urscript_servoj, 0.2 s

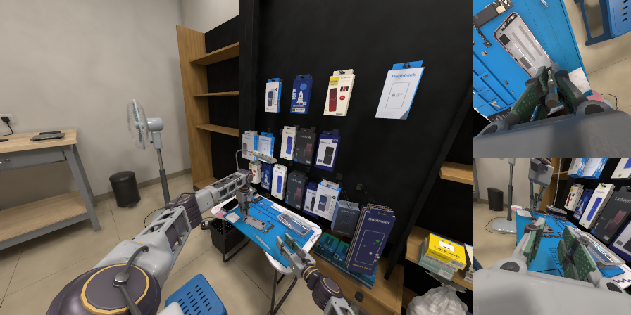R joints 38 -11 -56 49 134 -21 70, 627 330 80, 38 92 -4, 93 -38 0, 34. L joints 60 51 -52 48 67 -88 -108, 651 609 74, 0 0 -100, -99 16 0, 9. Torso joints 44. Camera 89 72 691, 64 69 -34, 73 -68 0
servoj([0.6687, -0.1834, -0.9766, 0.8589, 2.3404, -0.3595, 1.2181]) # right
rq_move(177) # right
servoj([1.0483, 0.8975, -0.9003, 0.8427, 1.1726, -1.5277, -1.8849]) # left
rq_move(235) # left
set_torso([0.044])

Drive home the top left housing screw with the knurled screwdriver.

servoj([1.0474, 0.8963, -0.9002, 0.8381, 1.1723, -1.5253, -1.8877]) # left
rq_move(254) # left
